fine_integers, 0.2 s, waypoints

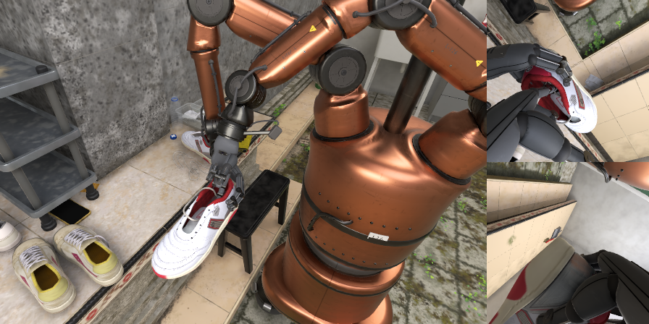R 342 -306 280, 92 3 -38, -3 100 -1, 61, tips 14 -1 105, 19 74 105, 4 72 106, -10 70 103. L 388 -282 360, 90 21 -37, 29 33 90, 73, tips 13 11 103, 22 -117 86, 4 -34 54, -8 -31 49. Camera 738 -45 779, -69 -36 -62, -49 87 5
34185,-30621,28011,-340,19639,141,6146,1362,-70,10544,1865,7425,10546,379,7247,10610,-1031,6969,10282,38836,-28152,36036,10754,17957,9830,7318,1263,1060,10321,2161,-11656,8629,412,-3380,5382,-793,-3142,4910

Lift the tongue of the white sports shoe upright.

34158,-30623,28094,-346,19584,133,4662,1227,3236,10439,1758,4667,10052,330,5656,10223,-997,6315,10201,39436,-28199,34195,10748,17961,9815,7320,1260,1028,10332,2158,-11615,8662,412,-3382,5372,-791,-3145,4900
